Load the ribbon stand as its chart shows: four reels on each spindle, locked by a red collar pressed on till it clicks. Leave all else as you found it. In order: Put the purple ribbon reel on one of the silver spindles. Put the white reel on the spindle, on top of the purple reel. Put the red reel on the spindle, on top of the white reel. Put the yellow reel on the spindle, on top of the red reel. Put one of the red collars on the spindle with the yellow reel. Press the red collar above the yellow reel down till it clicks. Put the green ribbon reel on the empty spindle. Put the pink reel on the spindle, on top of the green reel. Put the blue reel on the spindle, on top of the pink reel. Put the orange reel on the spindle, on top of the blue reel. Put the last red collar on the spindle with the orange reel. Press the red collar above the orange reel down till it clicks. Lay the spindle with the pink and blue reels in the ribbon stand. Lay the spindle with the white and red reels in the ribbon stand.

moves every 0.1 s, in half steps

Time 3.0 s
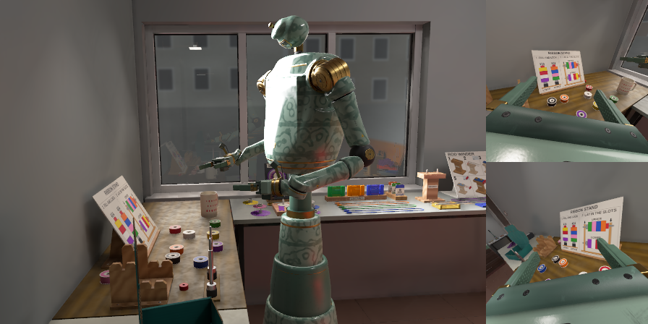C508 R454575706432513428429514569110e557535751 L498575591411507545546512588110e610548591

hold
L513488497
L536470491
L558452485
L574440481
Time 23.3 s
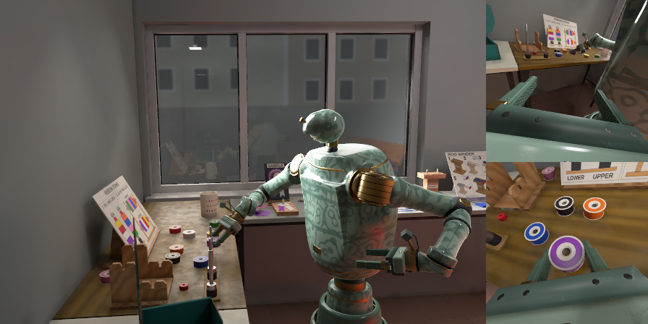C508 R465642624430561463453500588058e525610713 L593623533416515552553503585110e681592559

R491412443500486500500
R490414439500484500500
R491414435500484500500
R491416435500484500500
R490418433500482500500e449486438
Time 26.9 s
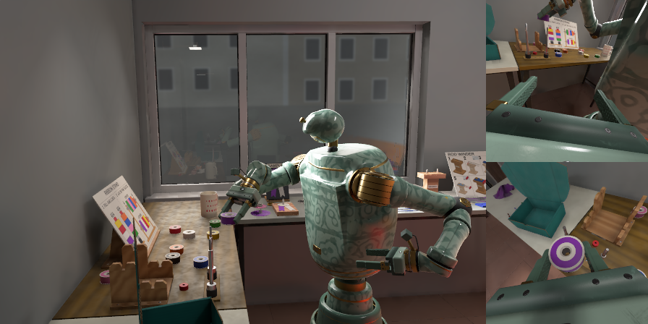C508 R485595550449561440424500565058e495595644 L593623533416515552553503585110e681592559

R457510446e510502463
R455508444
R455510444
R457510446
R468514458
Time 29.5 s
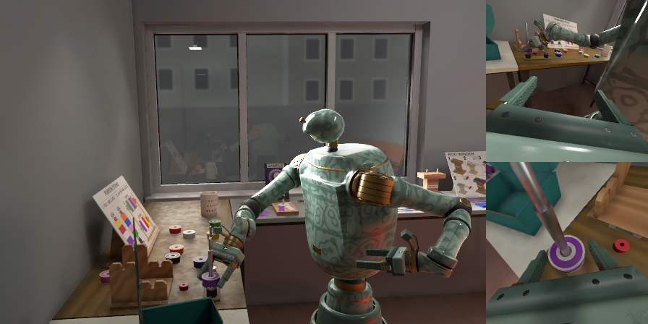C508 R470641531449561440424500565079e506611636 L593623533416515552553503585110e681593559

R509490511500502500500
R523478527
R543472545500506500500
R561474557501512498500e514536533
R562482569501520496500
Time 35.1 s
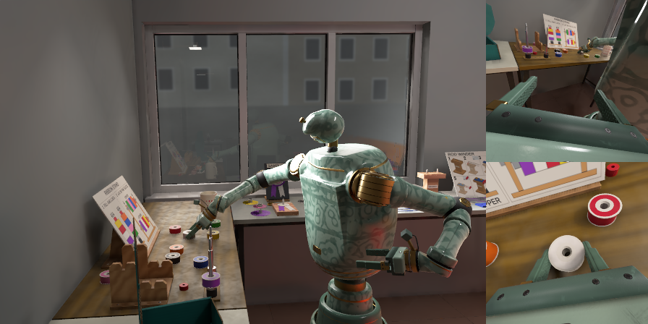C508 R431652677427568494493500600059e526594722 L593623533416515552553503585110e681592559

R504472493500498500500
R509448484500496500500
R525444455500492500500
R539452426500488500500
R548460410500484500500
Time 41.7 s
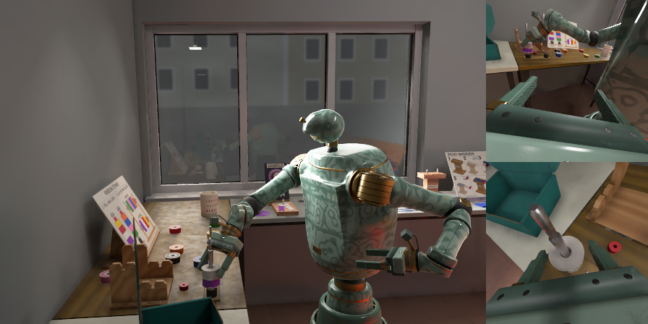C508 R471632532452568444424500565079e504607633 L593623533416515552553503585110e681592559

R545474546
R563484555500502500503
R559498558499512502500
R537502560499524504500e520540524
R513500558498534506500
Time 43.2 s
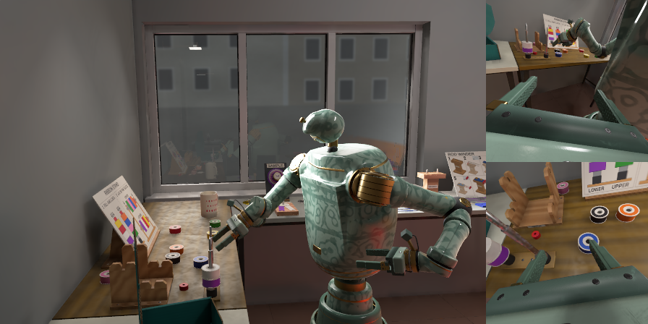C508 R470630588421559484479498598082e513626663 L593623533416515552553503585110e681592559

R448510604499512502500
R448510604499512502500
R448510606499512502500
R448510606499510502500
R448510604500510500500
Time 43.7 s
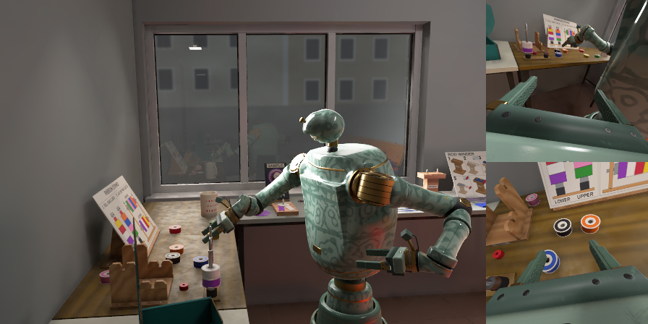C508 R456632616419558491489499599082e513618689 L593623533416515552553503585110e681592559

R448510604500512500500
R450510604499512502500
R450510604499512502500
R450510604499512502500
R448510606499512502500
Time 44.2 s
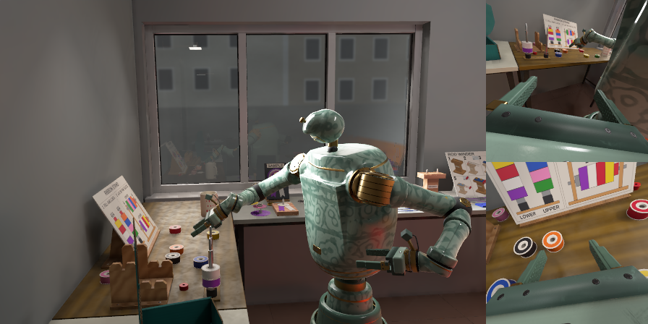C508 R442635643418557500499499600082e518607709 L593623533416515552553503585110e681592559

R448510604499510502500
R450510604501510502500
R449510606501512502500
R450510604499512502500
R448508604499512502500
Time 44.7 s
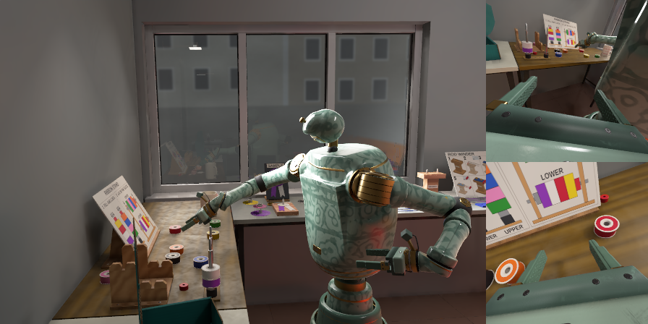C508 R430638668417555507508499600082e523597719 L593623533416515552553503585110e681592559

R451508602499510502500
R454508599499510502500
R460508584499510502500
R470506564499508502500
R481502538
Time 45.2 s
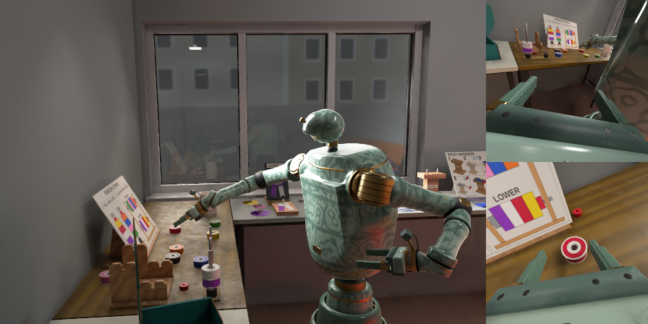C508 R417640693417554514517500598082e524594721 L593623533416515552553503585110e681592559

R493500517
hold
hold
hold
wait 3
R501500498
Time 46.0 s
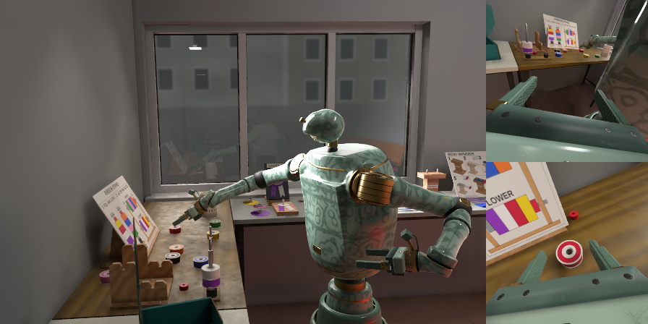C508 R416640697417554515518500598082e524594721 L593623533416515552553503585110e681592559

hold
hold
hold
R491516502
R482532503
R481536503
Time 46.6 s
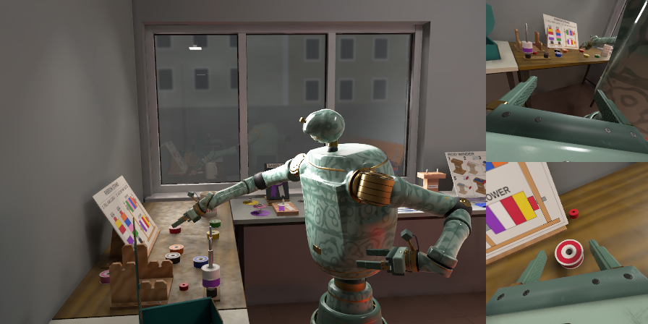C508 R414644697417554515518500598082e522596719 L593623533416515552553503585110e681592559

R483532501
R487530501
R491526502
R496516501
hold
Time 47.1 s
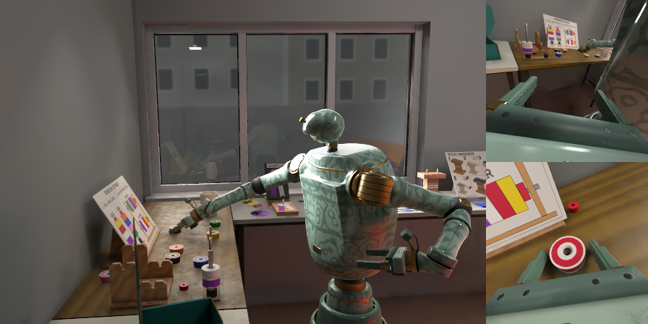C508 R411651697417554515518500598082e520601715 L593623533416515552553503585110e681592559

hold
R500498500500500500473
R500498500
hold
hold
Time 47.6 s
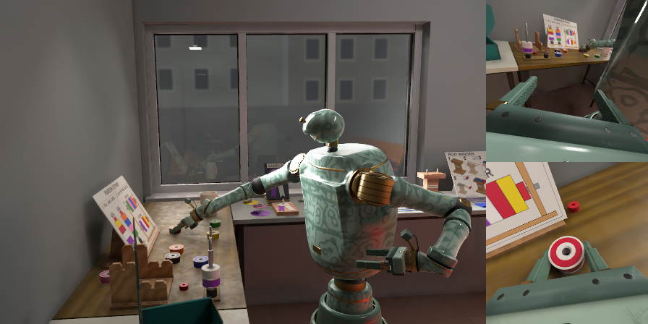C508 R411651697417554515518500598059e520601715 L593623533416515552553503585110e681592559

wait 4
R499498502
hold
hold
hold
R507470491
R514446479500496500500
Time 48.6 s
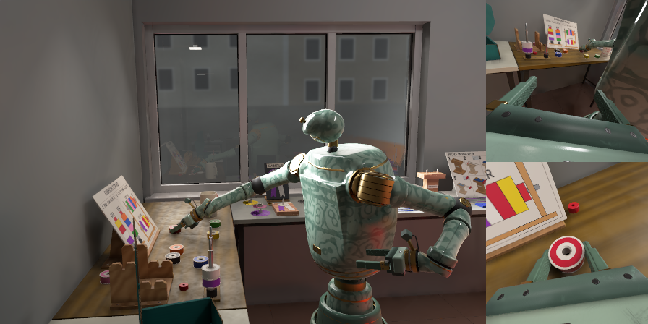C508 R411651697417554515518500598059e521600716 L593623533416515552553503585110e681593559

R530444452500490500500
R546456424500484500500
R555464407500482500500
R558468404500482500500
R560472403500480500500
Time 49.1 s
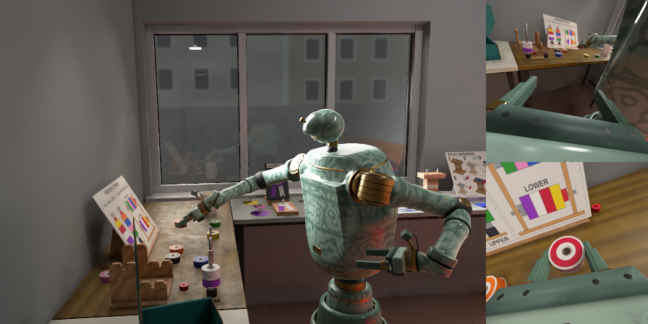C508 R423637678416553505505500600059e524595720 L593623533416515552553503585110e681593559

R560472403500480500500
R559472402498480499500
R559472400499480498500
R559470400500480500500
R559470400500480500500
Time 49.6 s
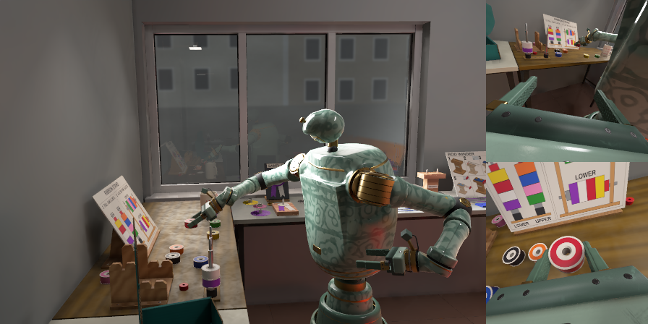C508 R438630652416554489487500599059e522596719 L593623533416515552553503585110e681592559

R560470403500482500500
R560470403500482500500
R560472403500480500500
R559472402500480500500
R560470403500480500500
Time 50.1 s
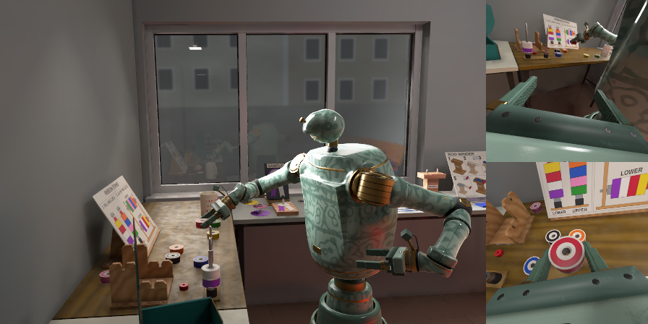C508 R454622626419554475471500596059e516604709 L593623533416515552553503585110e681592559

R560470405498480499500
R560470405498480499500
R560470405500482500500
R559470402500482500500
R555470401500480500500
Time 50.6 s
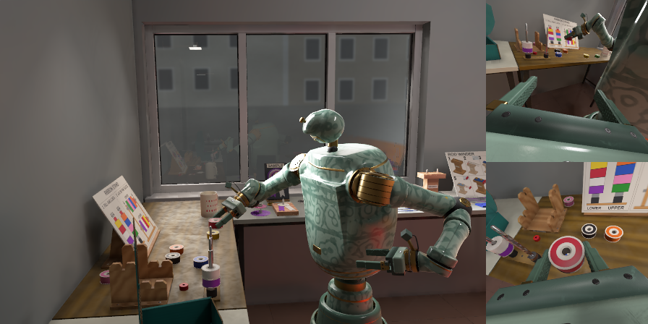C508 R470615601425554462455500589059e508612688 L593623533416515552553503585110e681592559

R551470398500480500500
R546468396500480500500
R540468395500478500500
R536468394500478500500
R528466392498478499500
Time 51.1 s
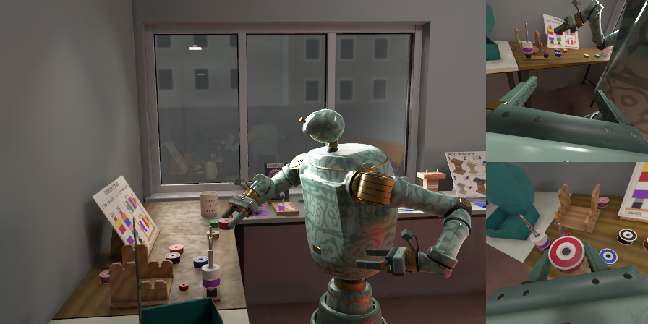C508 R481607576432554450440500580059e501612662 L593623533416515552553503585110e681592559

R523466390498478499500
R517468395498478499500
R515470402498480499500
R509476422498484501500
R507482446498488501500
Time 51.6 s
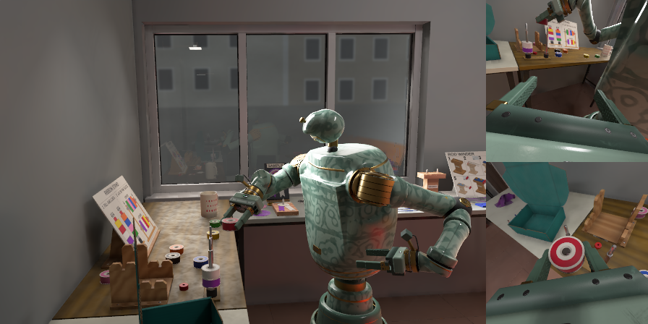C508 R486599546444554438426500567059e499603641 L593623533416515552553503585110e681592559

R501490473
hold
R498500499500500500500
R499500502
hold
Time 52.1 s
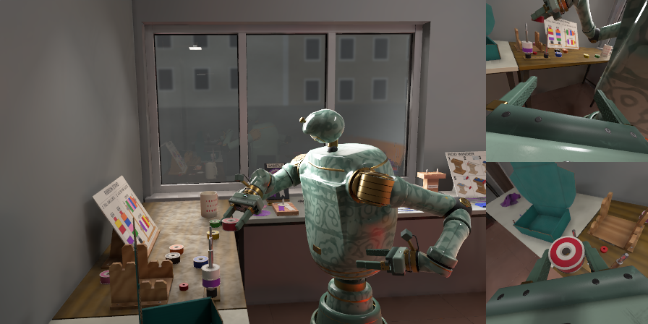C508 R487598543445554436424500565059e499602639 L593623533416515552553503585110e681592559

hold
hold
R479502486
R458504472
R446504462
R443502459
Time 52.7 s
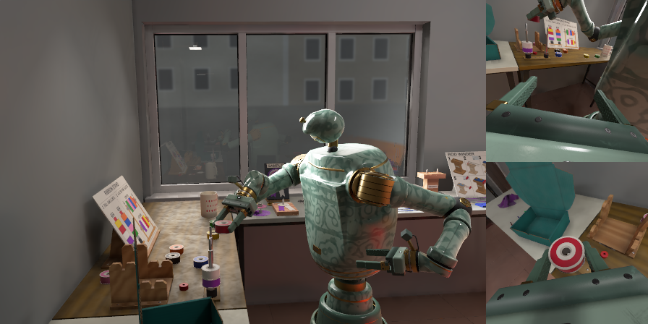C508 R481599539445554436424500565059e499600637 L593623533416515552553503585110e681592559

R448502463
R457508469e503494480
R472514482
R488526492
R497540497
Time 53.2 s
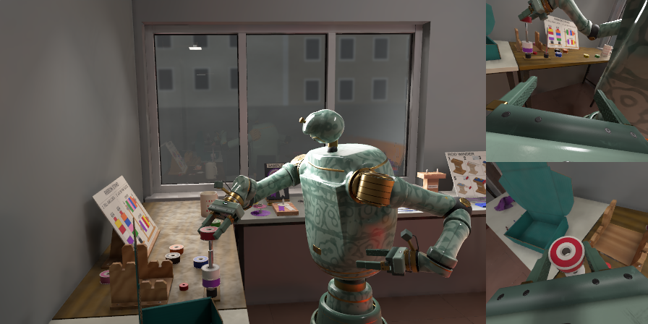C508 R470601531445554436424500565059e500598634 L593623533416515552553503585110e681592559

R500556500
R502570501
R502576501
R500568500
R500558500
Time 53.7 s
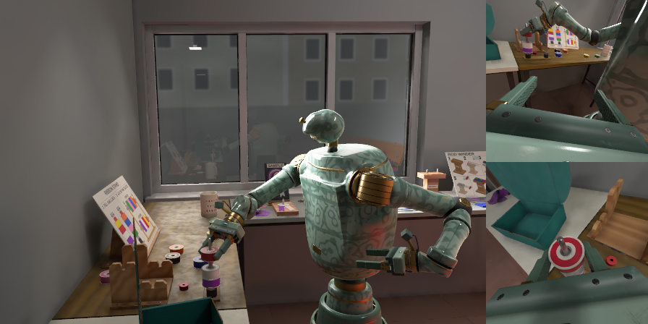C508 R470620531445554436424500565059e503606636 L593623533416515552553503585110e681592559

R502542501
R501530502
R499514502
hold
hold
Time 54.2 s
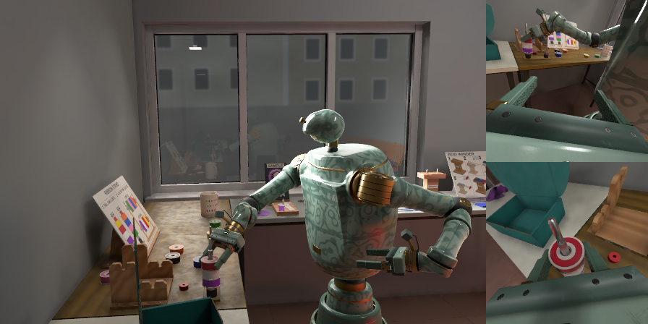C508 R470626531445553436424500565059e504609637 L593623533416515552553503585110e681592559

hold
R500504500501500498520
hold
hold
hold
R509488511
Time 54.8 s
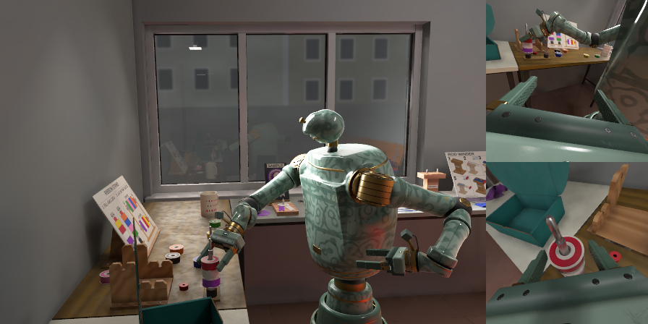C508 R470627531445554436424501565079e504609637 L593623533416515552553503585110e681593559

R523476527
R539472546500502500500
R552476560500506500503e508528538
R552492575501516498500
R542512587501526498500
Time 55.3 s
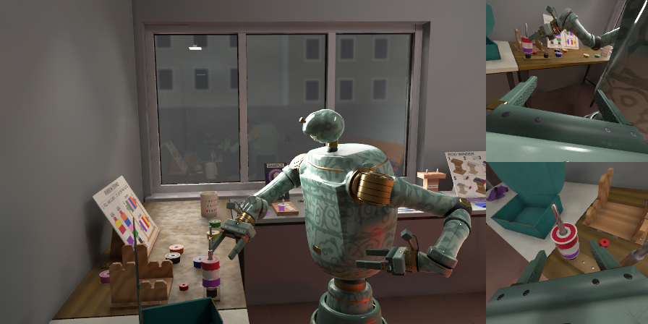C508 R480622544442554439428501569082e505615646 L593623533416515552553503585110e681592559

R524522594501532496500
R507524602503532497500
R495522609502530499500
R485518612501528498500
R481516613501526498500
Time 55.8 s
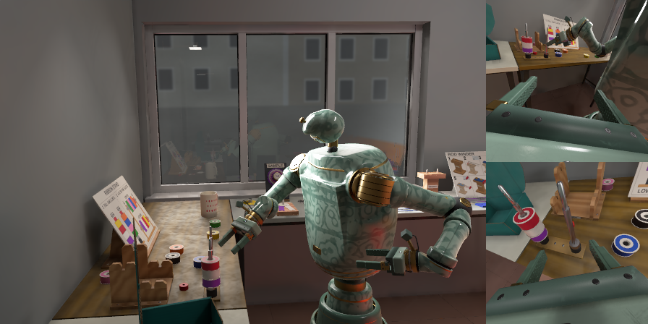C508 R482627571430556456448502585082e512625661 L593623533416515552553503585110e681592559

R479514612503524497500
R481516613503524497500
R481516611501524498500
R479514612501524498500
R478514614502524499500
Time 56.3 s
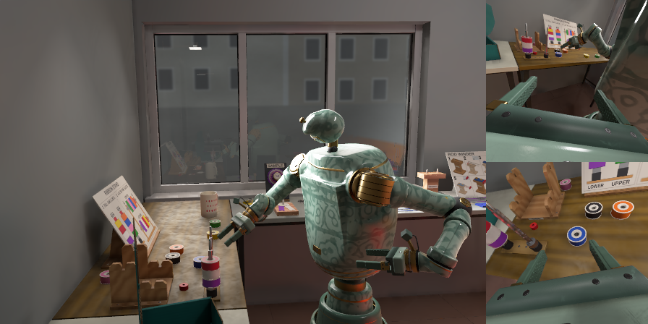C508 R477631600423558472467502594082e517626683 L593623533416515552553503585110e681592559

R481514613502524499500
R481514613502524499500
R481514613501524498500
R483516612501524498500
R483516612501524496500
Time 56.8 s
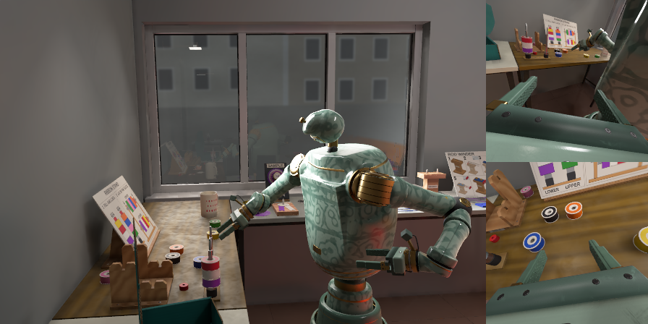C508 R472635630420559488487502599082e525617706 L593623533416515552553503585110e681592559

R483514612503524497500
R483514612502524499500
R483514612502524499500
R484514608501522498500
R486512602501522498500
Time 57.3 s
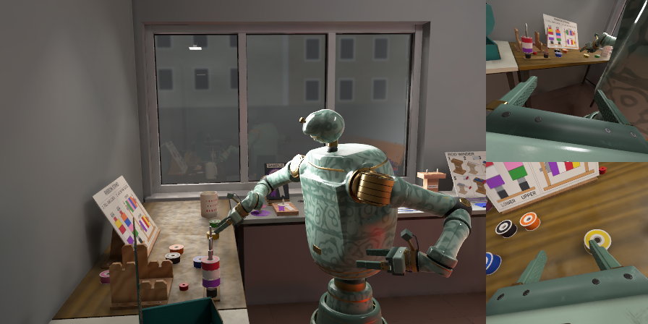C508 R467638659421560506508501600082e532598724 L593623533416515552553503585110e681593559

R488510586501518498500
R490506566502514499500
R494504542502508499500
R499502518501504498500
hold
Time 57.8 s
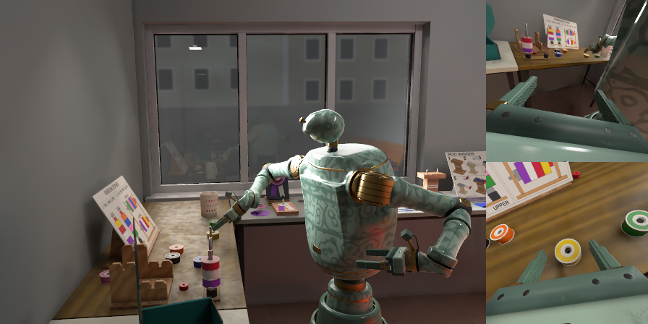C508 R465640674422561514518500598082e535586730 L593623533416515552553503585110e681593559

hold
hold
R500500500
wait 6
R490518499
R482534499
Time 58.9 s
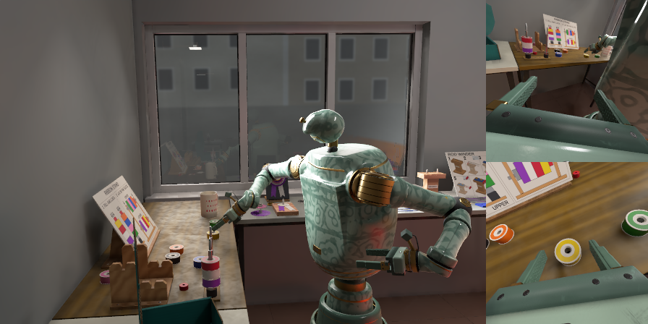C508 R465640674422561514518500598082e535588729 L593623533416515552553503585110e681592559

R480538498
R484534500
R487530501
R491526502
R496516501
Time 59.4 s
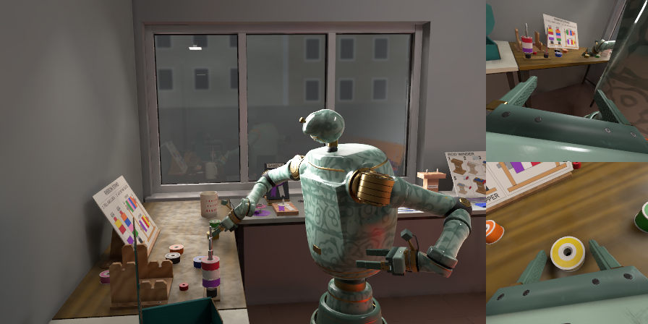C508 R460650674423562515519500598082e534595727 L593623533416515552553503585110e681592559

hold
hold
R502498501500500500474
hold
R500500500
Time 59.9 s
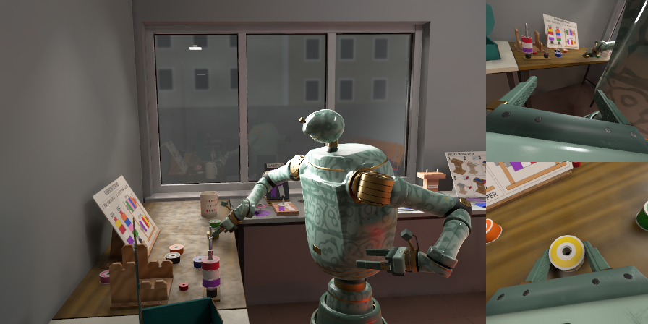C508 R460651674423562515519500598061e534595727 L593623533416515552553503585110e681592559

hold
hold
R500500500500500500496
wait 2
R502472494500498500500
R503444482500496500500
R507434452500490500500
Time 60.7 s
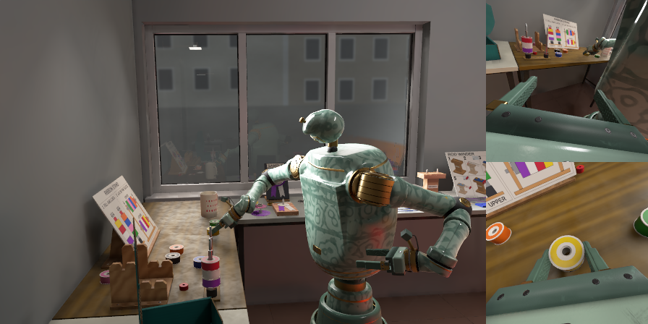C508 R460644671422562513516500599059e534593727 L593623533416515552553503585110e681592559

R511438422500482500500
R514440404500476500500
R516444399500476500500
R517446397499476502500
R517448397499476502500
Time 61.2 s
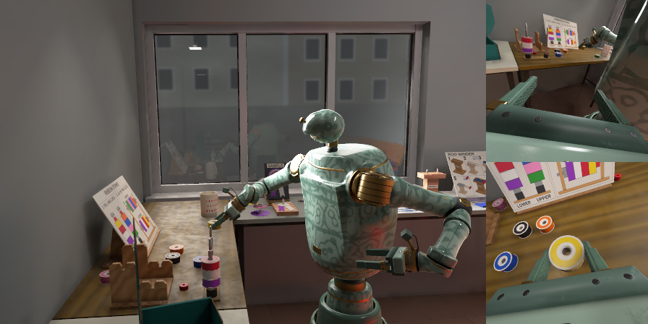C508 R465629646421562497496500600059e527604718 L593623533416515552553503585110e681592559

R517446397500476500500
R516446399500476500500
R518446399499474502500
R520448400499474502500
R520446398498476499500
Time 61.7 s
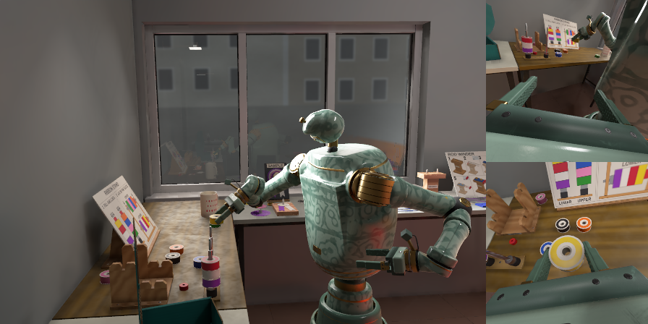C508 R469615619424561480474499596059e513613697 L593623533416515552553503585110e681592559

R518446397498476499500
R518448399500476500500
R520448400500476500500
R520452398500476500500e466484405
R521458396500474500500e476484408
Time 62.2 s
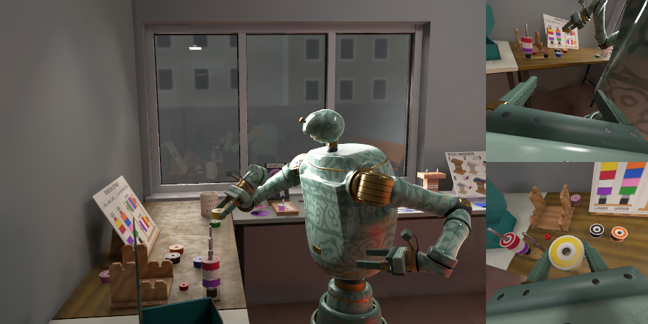C508 R474602591430562464453500588059e502611671 L593623533416515552553503585110e681592559

R522464392498474499500e483484412
R523470390498474501500e490482418
R523480388498472501500e495486422
R524490391500472500500e502488428
R521498394498474499500e506490435
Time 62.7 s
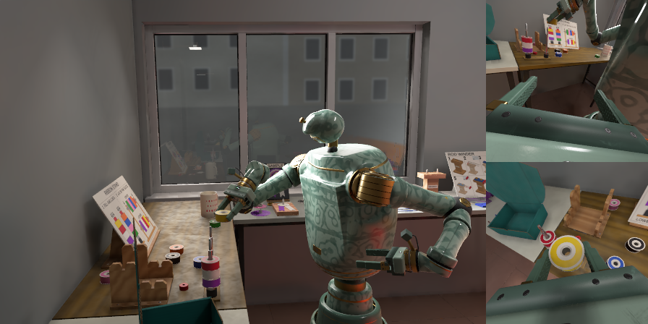C508 R480597562441562448433499575059e499606648 L593623533416515552553503585110e681593559

R521502402498476501500e509490444
R518504422498480501500e507494458
R511504445498486499500e506496472
R504504472498492499500
hold
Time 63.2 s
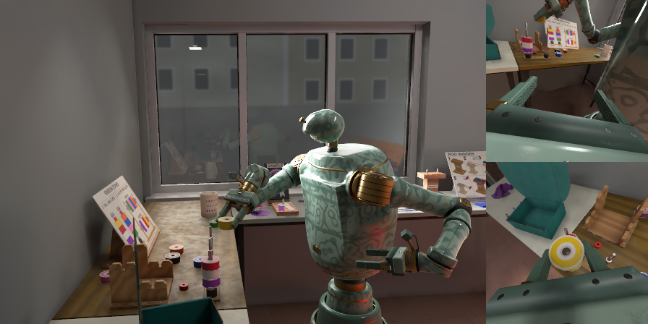C508 R483598546449562440424500565059e501604638 L593623533416515552553503585110e681592559

hold
hold
hold
R482500483
R465502461
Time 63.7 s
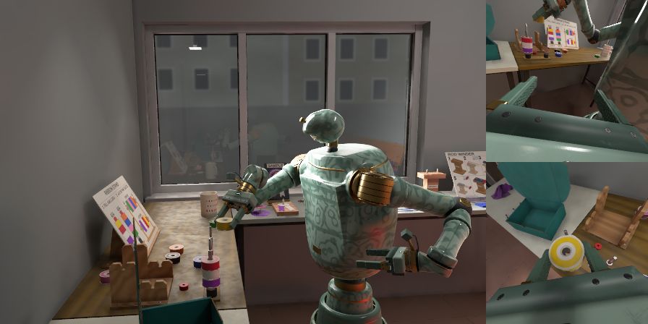C508 R482598545449562440424500565059e501604637 L593623533416515552553503585110e681592559

R456502448
R454504448
R459504455
R467508464
R481516478
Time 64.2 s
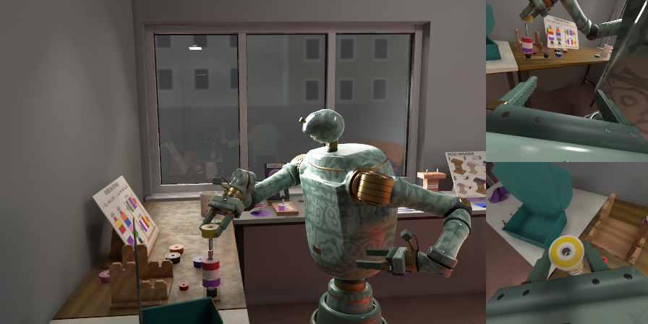C508 R470600532449562440424500565059e501598630 L593623533416515552553503585110e681592559

R492528492
R498546499
R499562502
R500564500
R502556501
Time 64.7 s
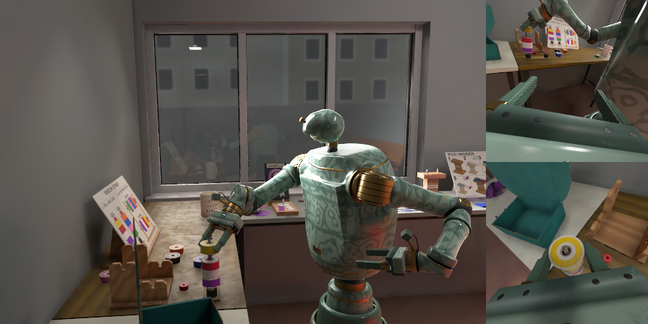C508 R470614532449562440424500565059e503604632 L593623533416515552553503585110e681592559

R502542501
R502530501
R500516500e508514500
Re504508499
hold
